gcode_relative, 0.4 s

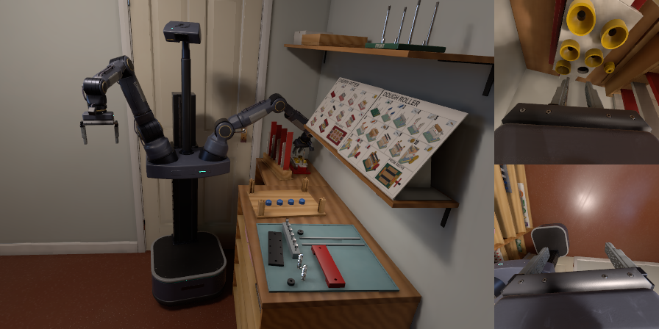R 363 -398 350, 0 0 -100, 0 -100 0, 110. L -59 746 104, -56 -5 -83, 10 -99 -1, 33. Base. Camera 1715 -202 772, -88 30 -37, 29 95 7

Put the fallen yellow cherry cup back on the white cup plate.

T2 G91 G1 X-11.1 Y-63.7 Z-3.4 A0.4 B-3.3 C24.5 S33.5
